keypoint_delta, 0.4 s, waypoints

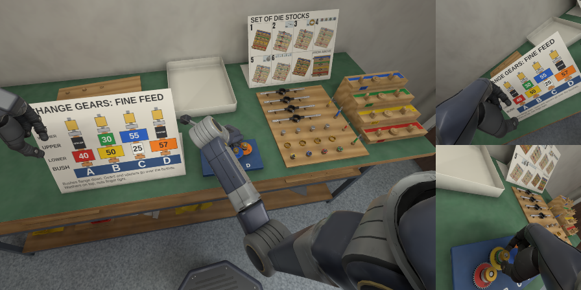R 28 625 435, 1 100 -1, 59 0 81, 9, tips 12 31 123, 16 63 124, 6 45 63, -10 43 56, -22 42 51. L -345 335 241, 0 100 0, 25 0 -97, 14, tips 15 -27 124, 15 -67 126, 7 -44 74, -10 -40 66, -21 -39 59. Base. Head -14 54. Camera 682, 0 81 58, 100 0 0

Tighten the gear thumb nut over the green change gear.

R498499502506500500492501498t501500500i500499500m500500501r500500500l500500500 L500500500499500504501500495t500500500i500501500m500501500r500500500l500500499
